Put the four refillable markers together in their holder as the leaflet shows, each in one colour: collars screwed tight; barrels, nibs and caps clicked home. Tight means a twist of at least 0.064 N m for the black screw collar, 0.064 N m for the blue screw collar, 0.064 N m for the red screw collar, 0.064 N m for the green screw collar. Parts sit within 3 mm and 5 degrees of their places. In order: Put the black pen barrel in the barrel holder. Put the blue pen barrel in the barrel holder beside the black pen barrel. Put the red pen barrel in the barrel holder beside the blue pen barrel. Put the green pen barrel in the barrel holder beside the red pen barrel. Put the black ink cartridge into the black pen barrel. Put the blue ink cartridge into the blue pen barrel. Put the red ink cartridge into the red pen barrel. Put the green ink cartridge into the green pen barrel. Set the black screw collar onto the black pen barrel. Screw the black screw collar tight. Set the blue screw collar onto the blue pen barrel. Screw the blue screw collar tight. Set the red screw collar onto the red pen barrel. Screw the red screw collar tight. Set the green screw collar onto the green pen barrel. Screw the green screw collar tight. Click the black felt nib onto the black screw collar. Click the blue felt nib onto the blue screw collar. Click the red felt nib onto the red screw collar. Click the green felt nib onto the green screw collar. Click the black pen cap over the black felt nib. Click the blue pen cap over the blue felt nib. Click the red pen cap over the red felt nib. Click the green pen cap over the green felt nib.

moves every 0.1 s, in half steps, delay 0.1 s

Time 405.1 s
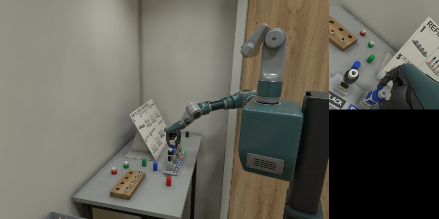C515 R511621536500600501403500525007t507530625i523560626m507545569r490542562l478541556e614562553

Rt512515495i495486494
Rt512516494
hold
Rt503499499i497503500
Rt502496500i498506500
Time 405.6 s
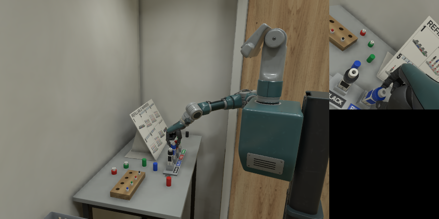C515 R512621536500600501403500525012t513526624i516562625m507545569r490542562l478541556e615562553

Rt501496500i499507500
Rt498498500i504504500
Rt491501500i510500500
Rt486505500i513495500
Rt487508500i512493500
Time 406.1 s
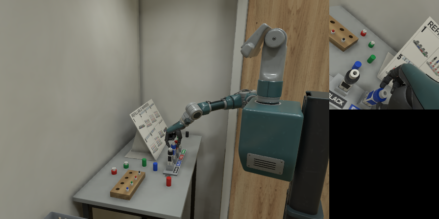C515 R511621536500600501403500524016t506525624i525565625m507545569r490542562l478541556e614562553

Rt494509500i505492500
Rt504512499i497488498
Rt512515498i492484495
Rt514510499
Rt514509499i493488495
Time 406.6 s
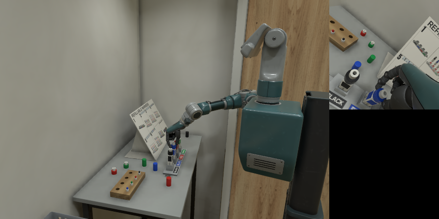C515 R511621536500600501403500525002t502534624i529557625m507545569r490542562l478541556e614562553

hold
Rt513511497i493487494
Rt513512496i493487494
Rt513513495i493486494
Ri494486494
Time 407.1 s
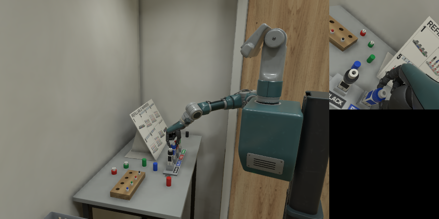C515 R511621536500600501403500525008t508529624i523560625m507545569r490542562l478541556e614562553

Rt512516494i496486494
Ri497485494
Rt504500499i496502500
Rt501498499i498505500
Rt501496500i500507501
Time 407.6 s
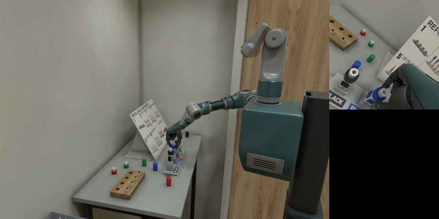C515 R512621536500600501403500525015t514525624i515564625m507545569r490542562l478541556e614562553

Rt499498500i502505500
Rt493500500i507501500
Rt487504500i512497500
Rt486507500i514493500
Rt491508500i509492500
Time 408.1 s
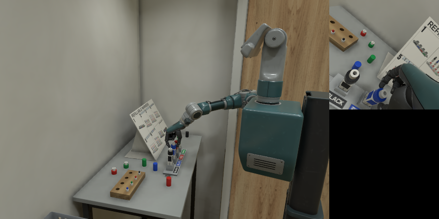C515 R511621536500600501403500524011t500528624i530563626m507545569r490542562l478541556e614562553

Rt500511499i500490498
Rt509514499i493486496
Rt513515498i491484495
Rt514509499i493488496
hold
